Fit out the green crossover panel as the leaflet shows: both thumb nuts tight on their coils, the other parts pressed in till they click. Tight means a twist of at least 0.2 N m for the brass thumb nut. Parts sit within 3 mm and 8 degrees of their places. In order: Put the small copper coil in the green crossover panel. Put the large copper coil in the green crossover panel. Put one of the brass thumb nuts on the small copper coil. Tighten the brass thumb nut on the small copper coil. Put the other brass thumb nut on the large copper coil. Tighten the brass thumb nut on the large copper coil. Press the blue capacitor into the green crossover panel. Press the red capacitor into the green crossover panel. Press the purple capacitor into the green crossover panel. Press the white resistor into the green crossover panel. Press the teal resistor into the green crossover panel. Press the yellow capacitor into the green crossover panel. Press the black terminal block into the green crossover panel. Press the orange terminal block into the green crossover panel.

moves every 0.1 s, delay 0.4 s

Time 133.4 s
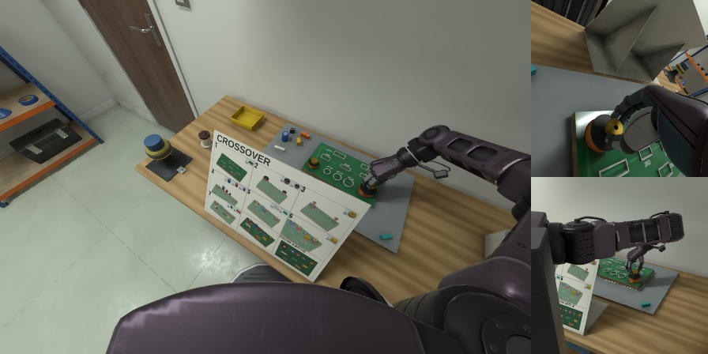C558 R592634323500600500402500480020t512522604i520554605m506554605r492536547l482535543e609562272

Rt502513497i499495499
Rt502515496i499494498m499492497
Rt502517496m499491497
Rt502517495i499493498m499491496
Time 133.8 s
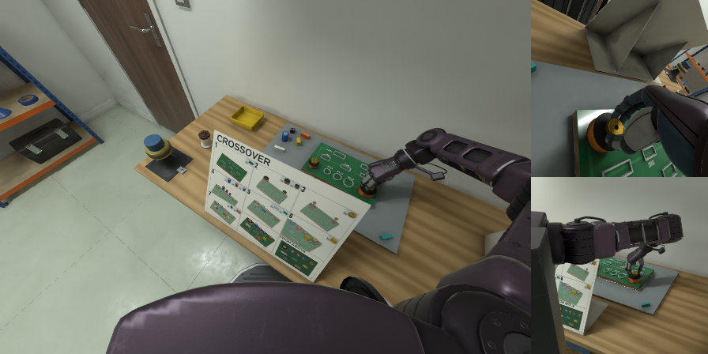C558 R592636323500600500402500480019t512522604i520553605m505554605r492536547l482535543e609563273

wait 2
R500501500500511500500
R500501500500531500500
R500501499500547500500t502515496i498494498m500492497
R500501499500555500500
R500501499500555500500
R500501499500552500500
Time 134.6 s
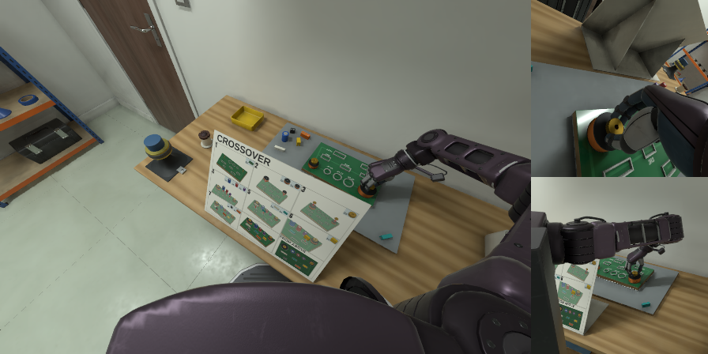C558 R592636324500600500400500495019t513522604i520554605m505553604r492536547l482535543e611562269

R500501499500548500500t502516496i499492498m500491497
R500501499500541500500
R499501499501535501500
R499501498500531501500
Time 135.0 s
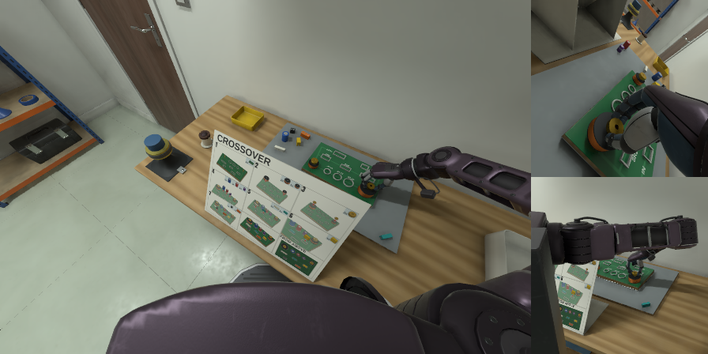C558 R592636324501600500421501561019t512523604i519554605m505554605r492536547l482535543e616559255

R499501498500530501500
R499501498500531500500t501514496i499492498
R499501498500532500500t501513496
R499501499500533500500t502512497i499493498m499491497
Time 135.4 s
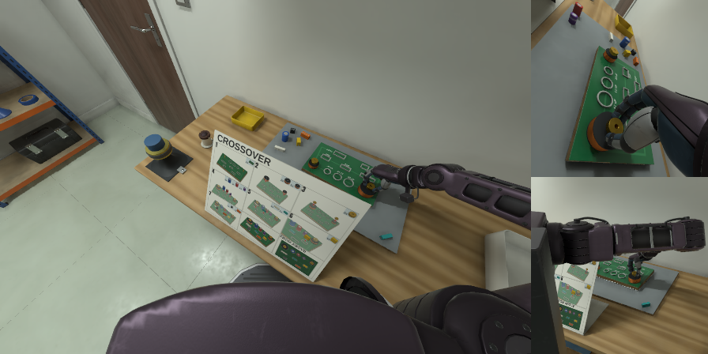C558 R592636324500600500458500591019t513523604i520554605m505554605r492536547l482535543e618558249

R499501499500540500500t502511497
R499501499500548500500i499494498
R499501499500554500500e493507529
R499501499500556499500
